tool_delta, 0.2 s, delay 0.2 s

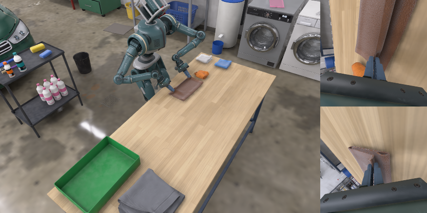R 49 1307 1549, 68 71 -17, -57 66 49, 4. L 205 1306 1735, 57 70 -43, -53 71 46, 4. Base. Camera 1350, -3 69 72, 100 4 0

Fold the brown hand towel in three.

R502514502502502500496 L500513501500500500496 B500500500
